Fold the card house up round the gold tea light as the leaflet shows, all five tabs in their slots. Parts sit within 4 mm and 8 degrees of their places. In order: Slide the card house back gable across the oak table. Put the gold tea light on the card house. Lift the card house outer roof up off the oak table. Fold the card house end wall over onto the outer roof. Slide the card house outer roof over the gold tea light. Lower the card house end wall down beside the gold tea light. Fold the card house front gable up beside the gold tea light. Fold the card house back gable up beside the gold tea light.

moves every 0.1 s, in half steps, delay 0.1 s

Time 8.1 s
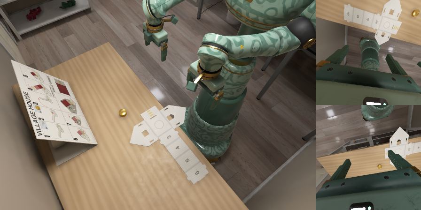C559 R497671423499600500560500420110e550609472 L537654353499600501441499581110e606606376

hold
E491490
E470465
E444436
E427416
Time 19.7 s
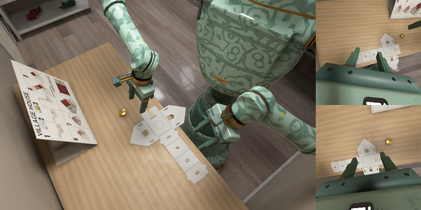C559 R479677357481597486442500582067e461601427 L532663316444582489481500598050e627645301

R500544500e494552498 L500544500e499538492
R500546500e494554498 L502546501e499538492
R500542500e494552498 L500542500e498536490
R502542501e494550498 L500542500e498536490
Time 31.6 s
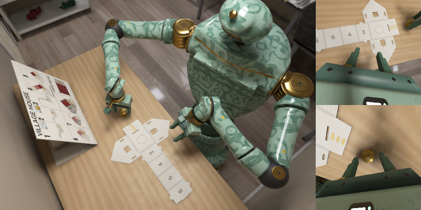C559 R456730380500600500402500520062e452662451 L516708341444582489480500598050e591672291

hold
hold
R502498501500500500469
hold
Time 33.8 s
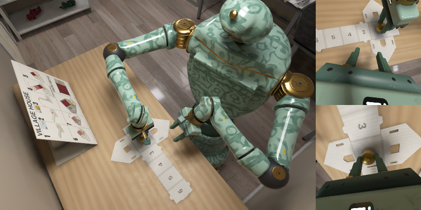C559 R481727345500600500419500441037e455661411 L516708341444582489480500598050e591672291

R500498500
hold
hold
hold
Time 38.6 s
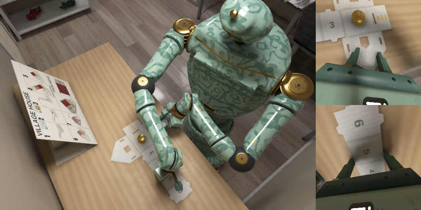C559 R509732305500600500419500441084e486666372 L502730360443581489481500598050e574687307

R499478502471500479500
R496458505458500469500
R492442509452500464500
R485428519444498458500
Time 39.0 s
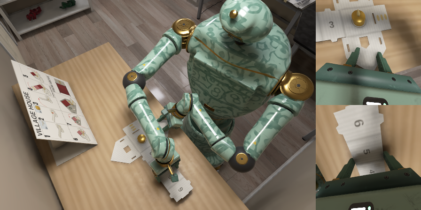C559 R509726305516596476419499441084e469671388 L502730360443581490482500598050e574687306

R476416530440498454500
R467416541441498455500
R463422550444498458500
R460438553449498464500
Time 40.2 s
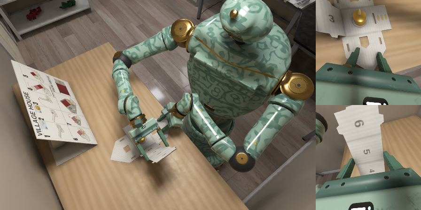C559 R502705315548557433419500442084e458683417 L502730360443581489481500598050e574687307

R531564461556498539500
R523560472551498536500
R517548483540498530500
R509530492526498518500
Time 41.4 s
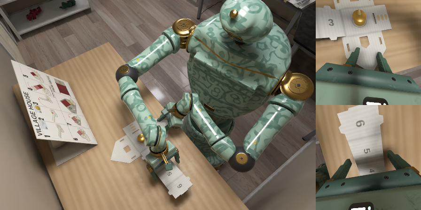C559 R507719308521593470420499441106e466668391 L503728358442581489479499598050e576686305

R452452566481500485500 L536446436507468521500
R442480582473500479460 L536460429509454530500
R433496593468500477460 L536468424511446537500
R430500597464500474461 L540472422513442541500
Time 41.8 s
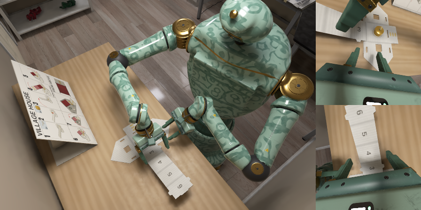C559 R495713324533582453419499441068e454673419 L511719343432569474452485586050e589689298

R427502600463498473500 L543472421513440541500e565542493
R426504602463498473500 L544472420513440541500e562546503
R430516597469500478500 L545474418513442541500e569570522
R434534588477500484500 L548478415511442540500e576588543
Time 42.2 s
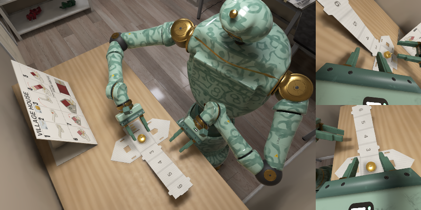C559 R479714346547559435419499441060e455678454 L520713326430552450429458556050e604700298

R442554579488500490500 L553482412510440542500e574586555
R449564570494500495500 L556486411510440542500e569576561
R469544542 L556488414511442540500e557568566
R487518516 L554490420510446536500e541556567
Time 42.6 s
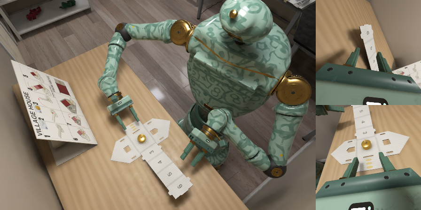C559 R469725360550552431419499441060e459678466 L531710307444539427429432519050e619717311

L537494448506464525500e522538549
L516496480501484511500e507518526
hold
L501498498
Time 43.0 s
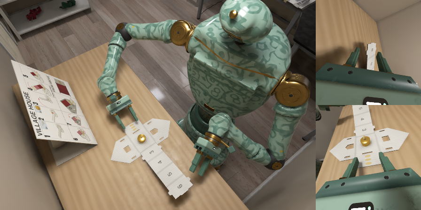C559 R468726361550553431419499441060e459678466 L536709300452535420435424505050e622722318

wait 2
R502500501
hold
L498502499
R506508499 L488508490501500498500e494504508
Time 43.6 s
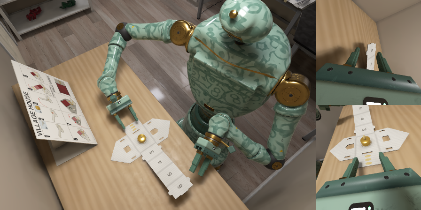C559 R468726361550553431419500441060e459678466 L536709299452535419435424505050e622722317

R508516499500502500500 L477516481e487508513
R508518499 L469520478501500498500e486508512
R507516501 L469518478e482504509
R504514501 L469514478
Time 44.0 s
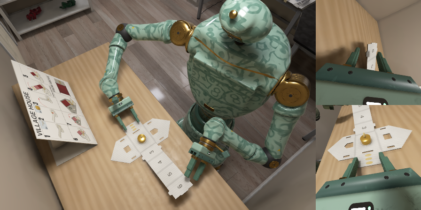C559 R470729360550553431419500441060e459679466 L530713295453537420434425504050e619723320

R502512501 L471512479
L482508488
R500512503
hold
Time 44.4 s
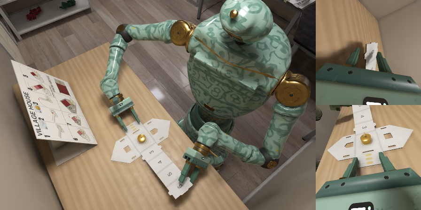C559 R470729360550552431419500441060e459680466 L526715292453537420434425504050e616723319

hold
L498500499
hold
L497490500494500501500
L493472505486504502500
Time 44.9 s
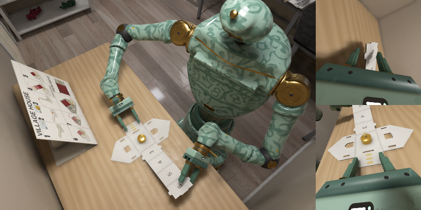C559 R470729360550551430419500441060e459680466 L525714292453535419434425506050e616722319

L488456511476508501490e495486481
L485444516465510502500e493480474
L480436525456512503485e489476468
L472430534449514503500e484472466
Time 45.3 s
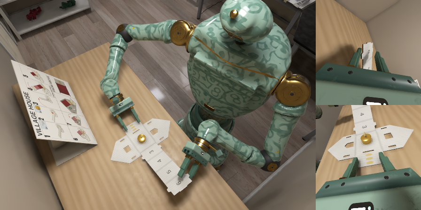C559 R470729360550551430419500441060e459680466 L522703296446513417437428529028e614719313

L469432539446516503488e481468467
L468438543448516504500e478468467
L469450542453514504484e477470471
L471460539459512503500e478472477
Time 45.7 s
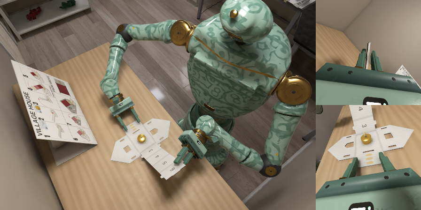C559 R470729360550551430419500441060e459680466 L516689305437480425444445561005e609712307

L476470530468508502500e480476484
L483482517479504501500
L488490508489500501500
hold
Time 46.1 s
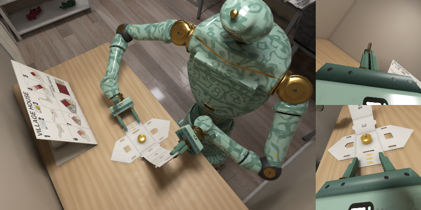C559 R470729360550551430419500441060e459680466 L512684310434467433448456573003e606708304

L497500500
hold
hold
L480482525482500488500
L460464553465500477500e448474494
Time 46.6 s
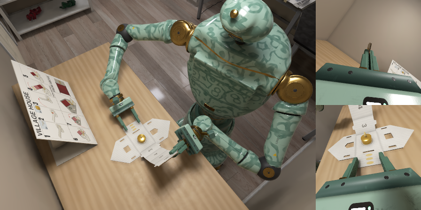C559 R470729360550551430419500441060e459680466 L510683312433466435446463575002e604707304

L453462562462500474500e437470498
L453468562462500474500e439468500
L451476564462500474500e439466505
L448480568461500472500e436464510
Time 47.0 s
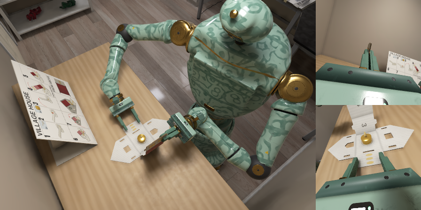C559 R470729360550551430419500441060e459680466 L500676327425463445442497581002e591700304

L449488567463500473500e440466514
L450496565463500473500e443468516
L449502567461500471500e444466519
L449510567461500471500e444466525
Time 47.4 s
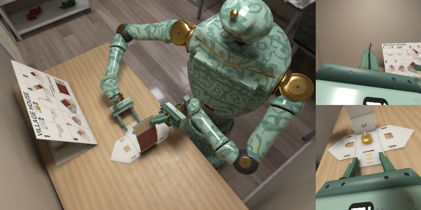C559 R470729360550551430419500441060e459680466 L489674342418464456445533577002e577693308

L447518565460500470500e447466527
L449526564458500469500e451466530
L454532558455500466500e455464528
L457538550454500465500e460462524
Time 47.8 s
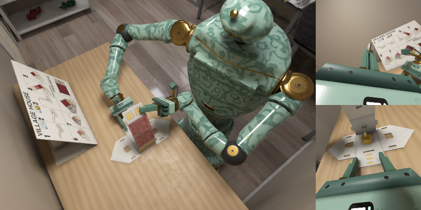C559 R470729360550551430419500441060e459680466 L479680357410472467457568560002e566685314

L461546546450500463500e462462526
L463552542449500461500e465462528
L469554532450500463500e470462525
L479550519452500464500e478462518
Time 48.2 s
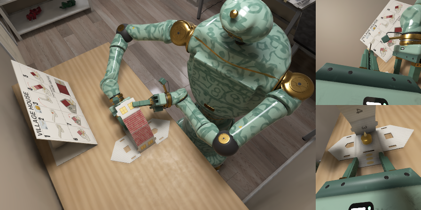C559 R470729360550551430419500441060e459680466 L472690367404487475479594528002e559678320

L488550508452500464500e482462513
L492550501450500463500e488474508
L495552496450500463500e497500503
L498550493450500463500e502510501
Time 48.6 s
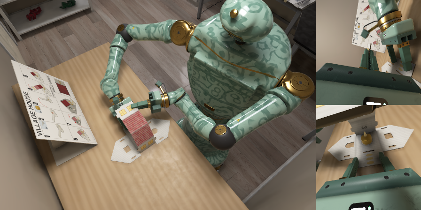C559 R470729360550551430419500441060e459680466 L471701369403504476506599491002e556673322

L502548488450498463500e502512501
L503542487454498465500e503514500
L505538484451498466500e500506503
L506534479448498463500e499504504
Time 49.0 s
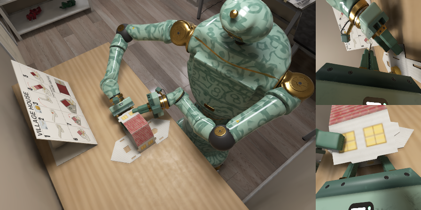C559 R470729360550551430419500441060e459680466 L472711367406520472532584455002e556675323

L506528479449498464500e499508504
L509528479451498466500e502518507
L509524476451498466500e500512510
L509520476452498467500e500516510
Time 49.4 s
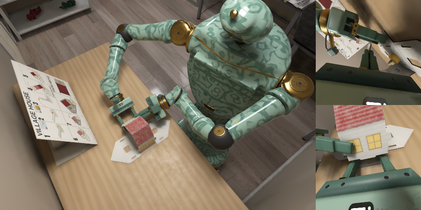C559 R470729360550551430419500441060e459680466 L474717363414533462550550429002e556677324

L507512482469498478500e502518507
L500506490488498493500
hold
hold
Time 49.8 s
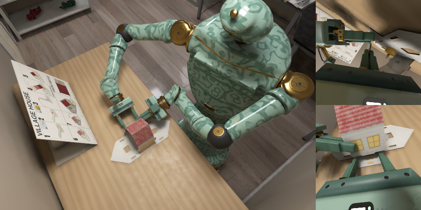C559 R470729360550551430419500441060e459680466 L476718361417536457555534424002e556679325

hold
L503510487474500484500e495504509
L508518481452500467500e494516521
L507520482460498473500e498524519
L506520487477498484500e503522512
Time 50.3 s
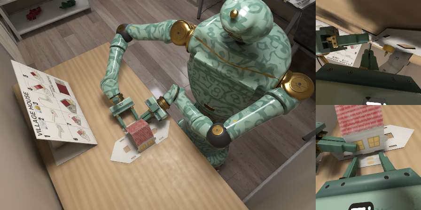C559 R470729360550551430419500441060e459680466 L477721359423538449558508419002e556682328

L502520491e506522505
L499518494e507522503
hold
L498506496
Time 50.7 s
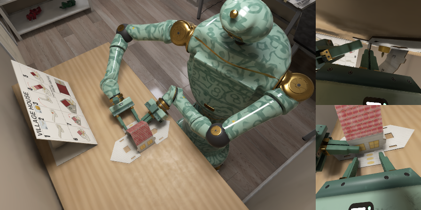C559 R470729360550551430419500441060e459680466 L478724358425538446558500419002e557685329

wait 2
L501506493
L502506491
L503504490
L504504488
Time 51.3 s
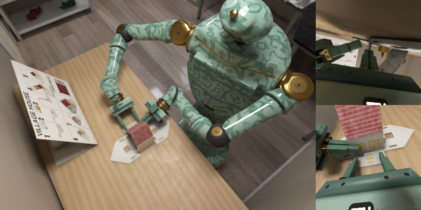C559 R470729361550551430419500441060e459680466 L478724358424538446558501419002e557686328

L503504490
L502504491
hold
L501506493
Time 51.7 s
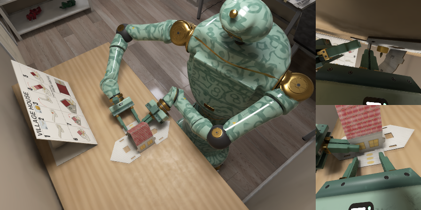C559 R470729361550551430419500441060e459680466 L478724357424538447558501418002e558686327

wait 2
L501506493498498499500
hold
R500506500
R500478500 L499504494
R500446497503500505500 L498504499
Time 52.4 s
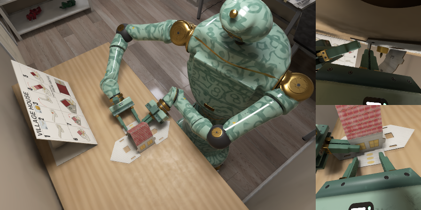C559 R470728361550552431419500441060e459679466 L478725357425537446558500419002e558686328

R508426491503500505500 L499504502500500500500
R514428483505500504500
R519428474506500502500
R524428468506500502480
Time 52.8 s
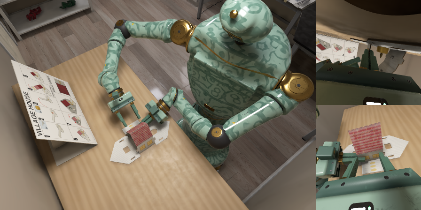C559 R473712357548556433419500442060e457673465 L478725357425537446558500419002e557686328

R524442468505500504500
R521462471503500503500
R521488471
R521506471
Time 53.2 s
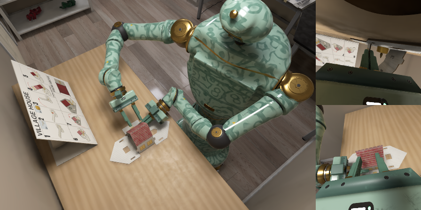C559 R478704350547559434419500442040e455674458 L478725357425537446558500419002e557686328

R515512478500500500500
R509510489
R504504495
R504504495
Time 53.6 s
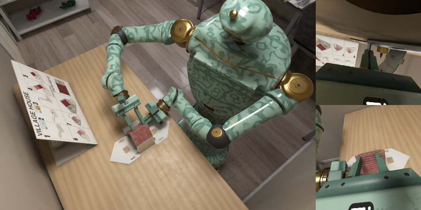C559 R480705347547559435419500442040e455675455 L478725357425537446558500419002e557686328

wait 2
R507510495
R508516493
R509520492 L499504504
R508524491
hold
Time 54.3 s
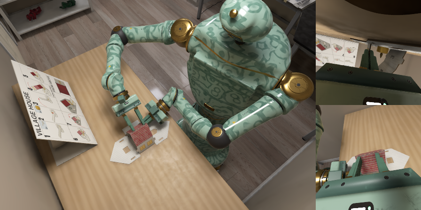C559 R480705347547559434419500442040e455676455 L478725357425537446558500419002e557686328

R509526492
hold
hold
hold
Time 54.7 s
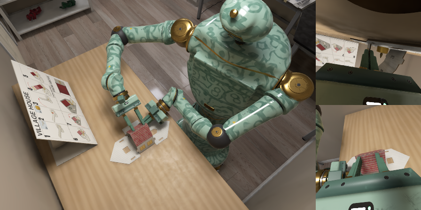C559 R480705347547558434419500442040e455676455 L478725357425537446558500419002e557686328

hold
hold
hold
R510526490
hold
